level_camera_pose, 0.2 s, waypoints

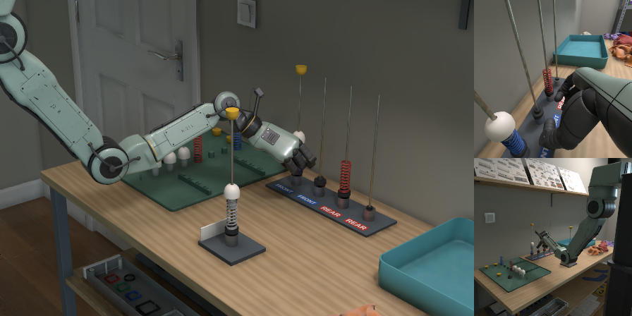R 175 832 1862, 46 79 42, 68 -1 -73, 25, tips 23 26 128, 22 87 130, 8 52 89, -13 49 80. Base. Camera 947, 0 40 92, 100 -1 0
R544708715546579542568499427025t500500500i500500500m500500500r500500500 B500500500

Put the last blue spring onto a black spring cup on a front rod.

R525710732541579546575500434025r500500499
